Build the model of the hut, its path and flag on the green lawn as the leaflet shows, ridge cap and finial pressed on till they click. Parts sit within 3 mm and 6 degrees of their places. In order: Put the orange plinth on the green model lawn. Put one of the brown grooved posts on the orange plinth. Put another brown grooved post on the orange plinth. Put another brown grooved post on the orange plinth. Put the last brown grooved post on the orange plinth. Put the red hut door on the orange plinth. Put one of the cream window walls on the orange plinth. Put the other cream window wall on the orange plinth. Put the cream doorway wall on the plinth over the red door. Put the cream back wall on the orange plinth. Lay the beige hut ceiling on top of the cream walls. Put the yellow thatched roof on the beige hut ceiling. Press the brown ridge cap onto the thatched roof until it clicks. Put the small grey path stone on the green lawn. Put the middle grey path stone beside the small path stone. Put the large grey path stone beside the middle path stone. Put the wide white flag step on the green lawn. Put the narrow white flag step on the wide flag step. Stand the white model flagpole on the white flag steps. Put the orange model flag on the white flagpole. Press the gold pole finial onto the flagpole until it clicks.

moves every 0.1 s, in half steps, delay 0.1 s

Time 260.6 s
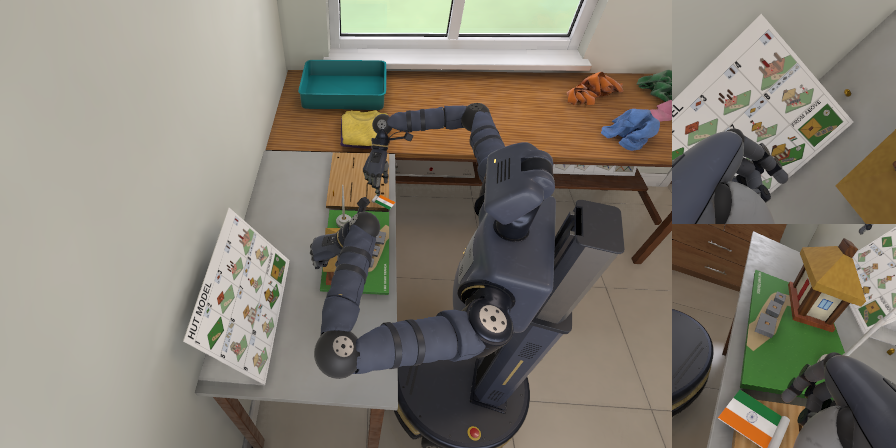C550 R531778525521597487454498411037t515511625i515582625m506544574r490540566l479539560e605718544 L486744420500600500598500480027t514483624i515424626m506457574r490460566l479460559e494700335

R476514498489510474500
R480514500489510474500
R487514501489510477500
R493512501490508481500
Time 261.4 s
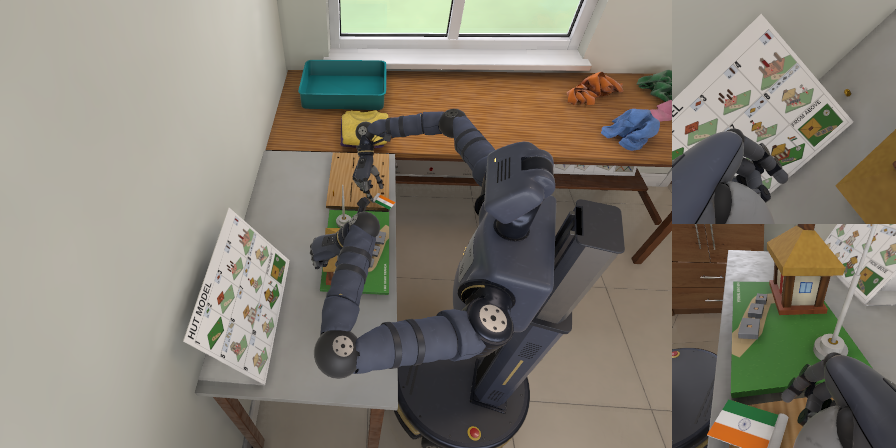C550 R527783524542586472445500416037t515511625i515582625m506544574r490540566l479539560e590722542 L486744420500600500598500480027t514483624i515424626m506457574r490460566l479460559e494700335

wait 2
R499502499
R499506499
R499512499
R500514500
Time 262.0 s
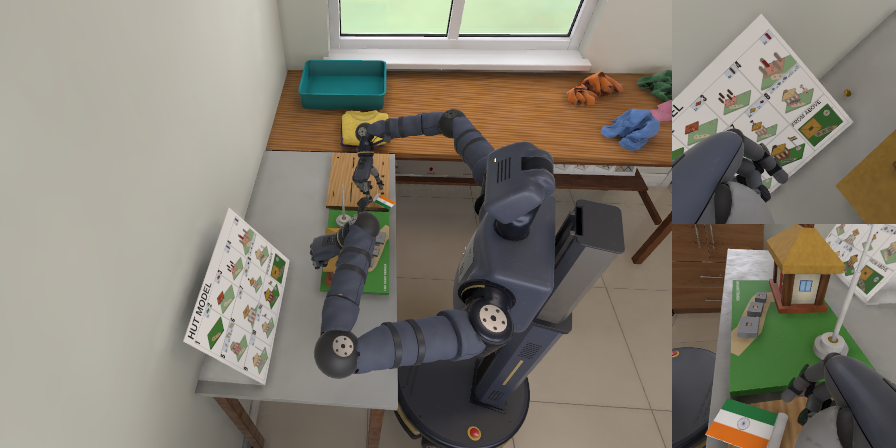C550 R527784524542587472445500416037t515511625i515582625m506544574r490540566l479539560e590722542 L485744420500600500598500480027t514483624i515424626m506457574r490460566l479460559e494700335

R500516500
R500516500
R500512500
R500508500
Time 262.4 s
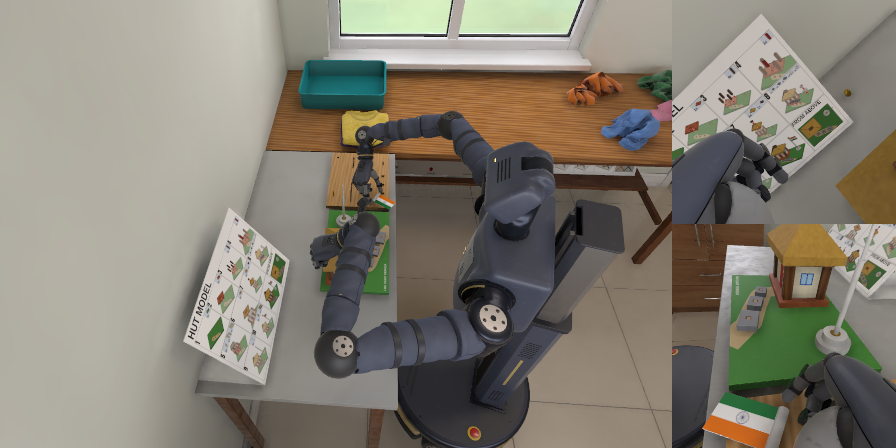C550 R527788524542587472445500416037t515511625i515582625m506544574r490540566l479539560e589724542 L485744420500600500598500480027t514483624i515424626m506457574r490460566l479460559e494700335

hold
R501502499
Rt500505499i500496500
Rt500505500i500495500
R501502499500500500500i500495500
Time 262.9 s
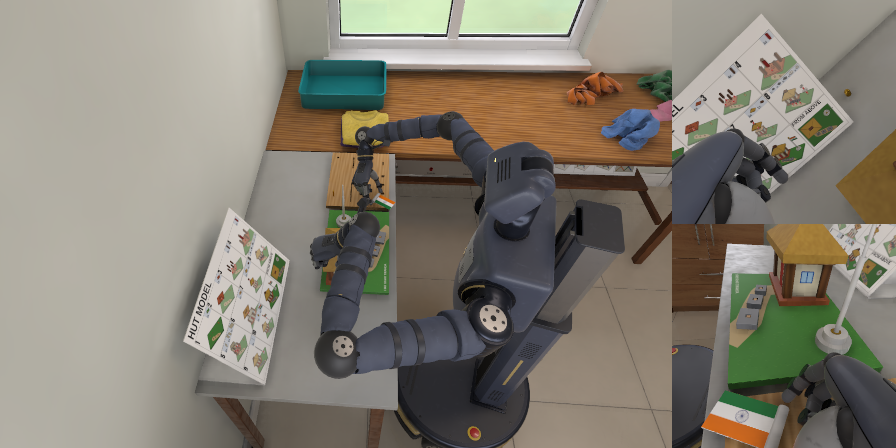C550 R527788524542587473445500416037t515511625i515582625m506544574r490540566l479539560e589724542 L486744420500600500598500480027t514483624i515424626m506457574r490460566l479460559e494700335

Rt499499500i500495500
R500502500i500495500
Ri500495500
Ri500495500
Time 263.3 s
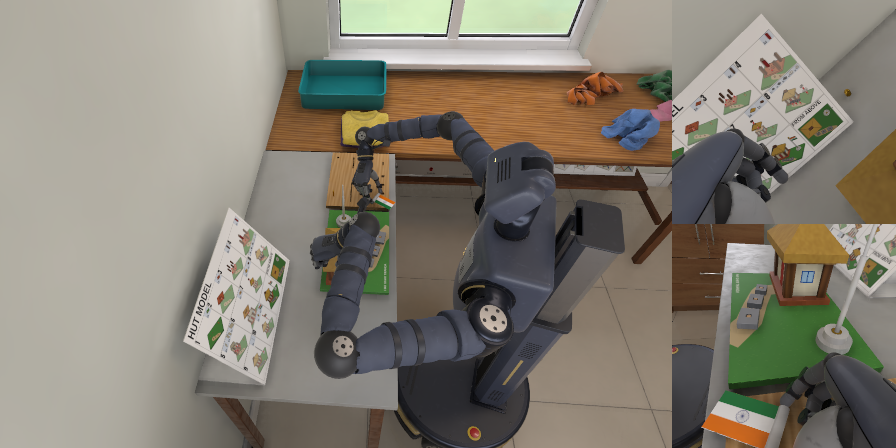C550 R527788524542587473445500416031t516513624i515575625m506544574r490540566l479539560e589724542 L486744420500600500598500480027t514483624i515424626m506457574r490460566l479460559e494700335

Ri500495500
Ri500495500
Rt499505500i500497500
Rt500510499i501493498m500500497r500500497l500500498
